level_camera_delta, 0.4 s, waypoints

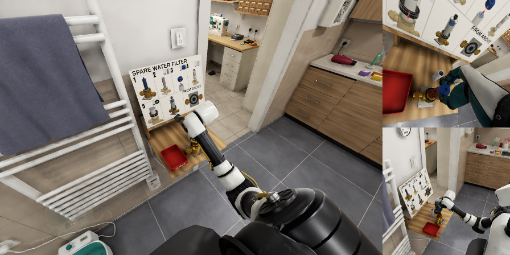R 27 531 528, 1 100 0, -17 0 99, 23, tips 16 27 124, 23 65 125, 6 66 125, -10 41 57, -22 41 52. Base. Head -35 43. Camera 684, 1 69 72, 100 -1 0

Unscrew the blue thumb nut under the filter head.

R501499500500404501485t503535485i497481493m499484493r500501499l500501499 B500500500
